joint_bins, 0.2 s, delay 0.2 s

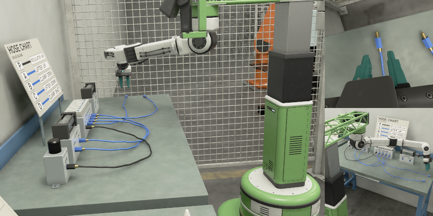R joints 30 80 85 44 -86 -72 24, 687 -595 89, -3 -26 -96, -99 11 1, 32. Torso joints 437. Base. Camera 698 1477 503, -11 -96 -27, -99 13 -4

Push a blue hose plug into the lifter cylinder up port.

135 121 127 116 131 134 134 86 128 128 128 128
